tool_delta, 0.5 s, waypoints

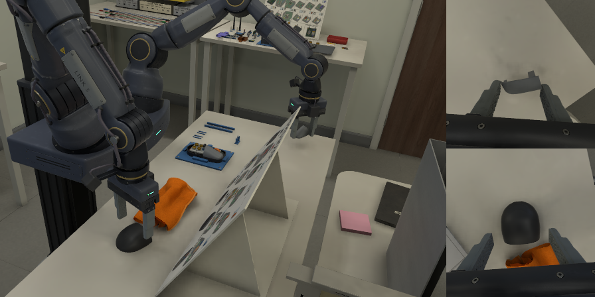R -149 565 651, 1 100 0, -76 0 65, 80. L 302 568 1138, 1 100 0, 94 0 34, 57. Base. Camera 1413, 4 49 87, 100 -7 0

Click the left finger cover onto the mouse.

R500500500 L499402477499500423498 B500500500
